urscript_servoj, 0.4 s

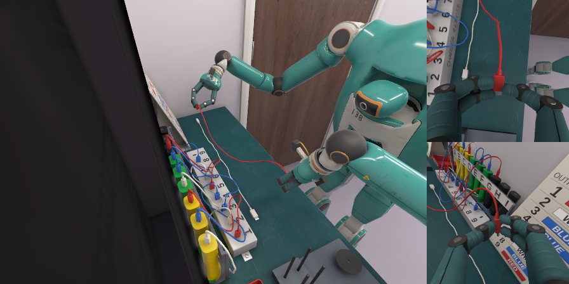R joints 20 37 32 96 74 -79 24, 521 -438 198, 75 46 -47, 64 -67 37, 4, tips 0 -11 144, 12 10 146, -12 10 146. L joints 59 30 -43 101 70 -88 65, 430 -8 118, 0 -41 -91, -100 4 -2, 10, tips 0 15 129, 12 -13 131, -12 -11 130. Torso joints 483. Base. Camera 808 253 633, -34 -68 -65, -88 47 -4
servoj([0.3445, 0.6538, 0.5659, 1.6765, 1.2882, -1.3729, 0.4154]) # right
rq_move(246) # right
set_thumb([0.000, -0.011, 0.144]) # right
set_index([0.012, 0.010, 0.146]) # right
set_middle([-0.012, 0.010, 0.146]) # right
servoj([1.0269, 0.5314, -0.7564, 1.7675, 1.2157, -1.5356, 1.1261]) # left
rq_move(235) # left
set_thumb([0.000, 0.015, 0.129]) # left
set_index([0.012, -0.013, 0.131]) # left
set_middle([-0.012, -0.011, 0.130]) # left
set_torso([0.483])
set_base([0.000, 0.000, 0.0000])

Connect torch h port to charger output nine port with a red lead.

servoj([0.4959, 0.4620, 0.5382, 1.6171, 1.1948, -1.1906, 0.6040]) # right
rq_move(255) # right
set_thumb([0.000, 0.017, 0.128]) # right
set_index([0.012, -0.013, 0.135]) # right
set_middle([-0.012, -0.011, 0.135]) # right
servoj([0.9875, 0.5484, -0.6687, 1.7294, 1.2992, -1.4263, 1.0480]) # left
rq_move(255) # left
set_thumb([0.000, 0.006, 0.124]) # left
set_index([0.012, -0.005, 0.127]) # left
set_middle([-0.012, -0.005, 0.127]) # left
set_torso([0.484])
set_base([0.000, 0.000, 0.0001])
